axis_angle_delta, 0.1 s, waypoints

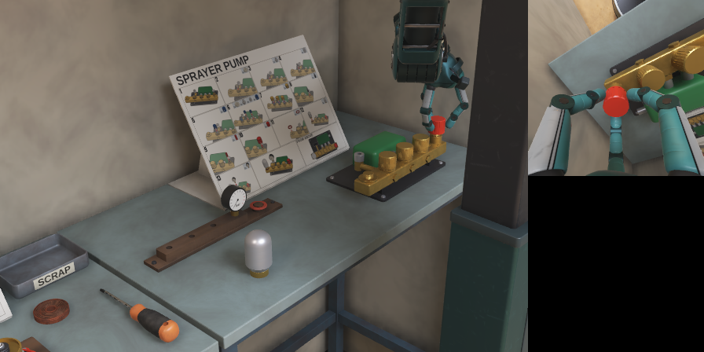R 317 -402 101, 0 1 -100, 81 59 1, 37, tips 0 -27 152, 24 14 152, -23 13 152. Base. Camera -556 896 707, 68 -59 -44, -67 -74 -3

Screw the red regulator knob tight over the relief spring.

position: 0.0 0.2 0.3; rotation: -0.01 0.00 1.00 41.4; gripper: 4.0; thumb: 0.0 -0.1 0.0; index: 0.1 0.0 0.0; middle: -0.2 0.1 0.0
base: 0.0 0.0 0.0
